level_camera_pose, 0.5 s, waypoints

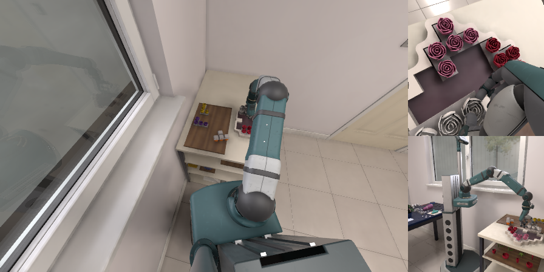R 310 718 701, -6 80 60, 8 60 -80, 13, tips 18 26 107, 18 65 108, 7 44 63. Base. Camera 805, 0 83 56, 100 0 0
R578679425494580560508560420013t500500500i500500500m500500500 B500500500

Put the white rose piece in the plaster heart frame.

R578686426494578562509562422000t500509496i502491496
